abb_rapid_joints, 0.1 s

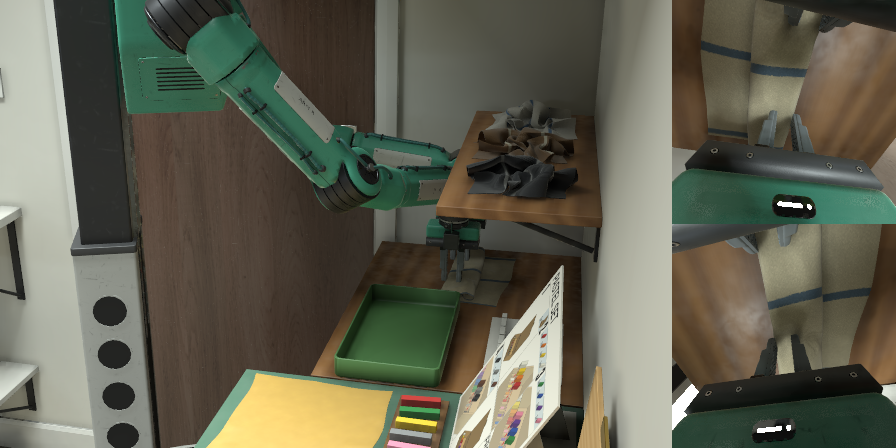R joints 39 0 -59 52 33 -77 -25, 598 11 827, 0 0 -100, 93 -37 0, 21. L joints 31 -2 -20 52 8 -81 -94, 646 121 829, 1 -1 -100, -93 36 -1, 21. Torso joints 882. Base. Camera 113 -1744 1629, 12 93 -35, 99 -13 -1
T_ROB_R: MoveAbsJ [38.7,-0.5,-58.7,51.7,33.0,-76.7,-24.7], vmax, fine, tool0;
T_ROB_R: g_MoveTo 21.2;
T_ROB_L: MoveAbsJ [30.9,-2.4,-19.5,52.1,8.2,-81.4,-94.1], vmax, fine, tool0;
T_ROB_L: g_MoveTo 21.3;
Set_torso [882.4];
Set_base [0.0,0.0,0.0];

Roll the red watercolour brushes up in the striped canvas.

T_ROB_R: MoveAbsJ [38.8,-0.7,-58.7,50.9,32.9,-76.2,-24.9], vmax, fine, tool0;
T_ROB_L: MoveAbsJ [31.0,-2.5,-19.6,51.5,8.2,-80.9,-94.1], vmax, fine, tool0;
